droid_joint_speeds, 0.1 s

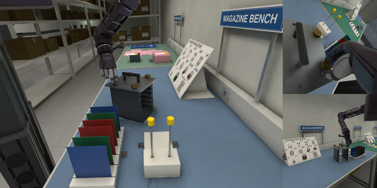R joints 79 -1 -137 106 86 -79 -146, 277 -61 182, 0 0 -100, -23 -97 0, 21, tips 12 22 105, 20 56 106, 5 55 105, -8 34 55, -18 33 50. Torso joints 928. Base. Camera 78 -677 415, 43 80 -43, 87 -49 -6

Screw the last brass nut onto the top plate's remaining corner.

[-0.15, 0.60, 0.42, -0.29, 0.63, 0.31, 0.79, 0.93, 0.000, 0.000, 0.000, 0.000, 0.000, 0.000, 0.000, 0.000, 0.000, 0.000, 0.000, -0.014, 0.000, 0.000, 0.000, -0.001, 0.000, 0.000, 0.00]
